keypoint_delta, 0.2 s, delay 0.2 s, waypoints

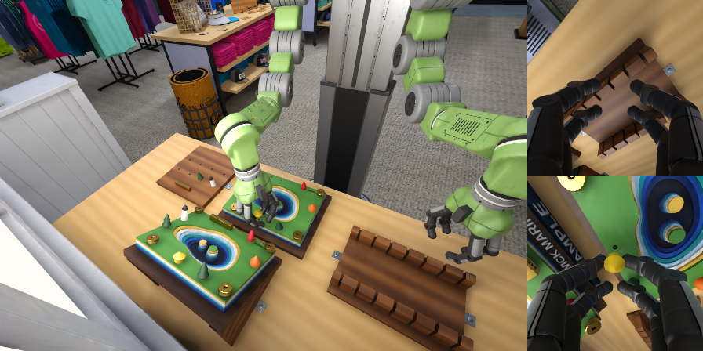R -59 536 369, 10 98 -14, 82 0 57, 15, tips 19 -16 147, 18 15 147, -18 10 146, -18 -11 146. L 347 491 250, 0 100 0, 26 1 -97, 34, tips 18 25 147, 18 -25 147, -18 -24 146, -18 24 146. Base. Camera 622, -7 71 70, 100 10 0

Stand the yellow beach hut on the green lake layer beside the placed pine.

R498507503505499502498499497t500501500i500498499m500502500r500499500 L500500499498500506502500497t500500500i500501500m500500500r500500500 B500500500
